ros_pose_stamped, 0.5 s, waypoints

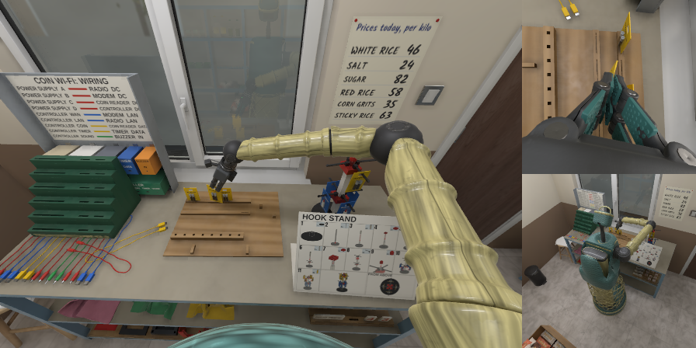R 759 208 193, 16 45 -88, 96 -29 3, 1. Base. Camera 136 1 771, 78 1 -63, 1 -100 0
pose: {position: {x: 0.7593, y: 0.2079, z: 0.1928}, orientation: {x: -0.776, y: -0.580, z: -0.205, w: 0.137}}
gripper: {position: 0.0014}
base: {forward: 0.0000, left: 0.0000, turn_left: 0.000}

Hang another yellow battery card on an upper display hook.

pose: {position: {x: 0.7877, y: 0.0826, z: 0.2557}, orientation: {x: -0.926, y: -0.289, z: -0.232, w: 0.067}}
gripper: {position: 0.0000}
base: {forward: -0.0001, left: 0.0001, turn_left: 0.000}
